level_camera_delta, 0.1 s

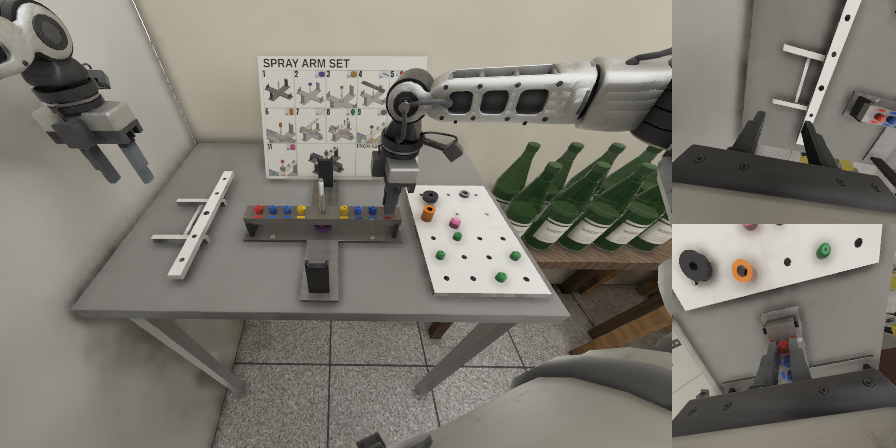R 109 346 386, 0 100 -1, -1 -1 -100, 15. L -374 270 378, 0 100 0, 100 0 -1, 52. Base. Head -20 46. Camera 418, 0 72 69, 100 0 0

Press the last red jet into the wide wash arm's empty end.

R500509501500500500485 L500500500
